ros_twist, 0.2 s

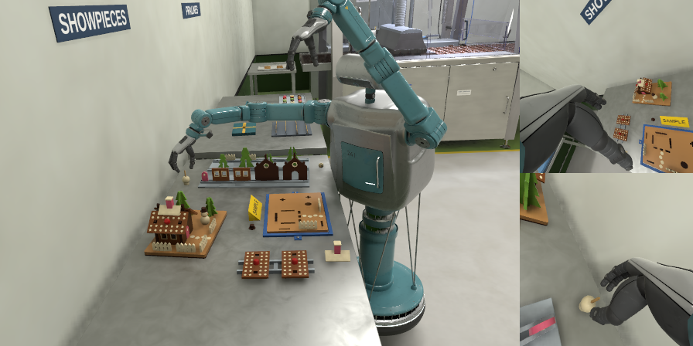R 651 -546 79, 1 -1 -100, 97 -25 1, 44, tips 15 17 124, 24 76 125, 6 76 125. L 496 9 525, 6 0 -100, -100 0 -6, 96, tips 15 12 123, 21 -106 124, 4 -106 125. Base. Camera 1441 892 711, -59 -71 -39, -75 66 -6

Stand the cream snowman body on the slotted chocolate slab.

right_twist: {linear: {x: 0.000, y: 0.001, z: -0.110}, angular: {x: 0.00, y: 0.00, z: 0.00}}
right_gripper: {position: 0.044}
right_thumb: {thumb_x: 0.000, thumb_y: 0.000, thumb_z: 0.000}
right_index: {index_x: 0.000, index_y: 0.000, index_z: 0.000}
right_middle: {middle_x: 0.000, middle_y: 0.000, middle_z: 0.000}
left_twist: {linear: {x: 0.000, y: 0.000, z: 0.000}, angular: {x: 0.00, y: 0.00, z: 0.00}}
left_gripper: {position: 0.096}
left_thumb: {thumb_x: 0.000, thumb_y: 0.000, thumb_z: 0.000}
left_index: {index_x: 0.000, index_y: 0.000, index_z: 0.000}
left_middle: {middle_x: 0.000, middle_y: 0.000, middle_z: 0.000}
cmd_vel: {linear: {x: 0.000, y: 0.000}, angular: {z: 0.00}}
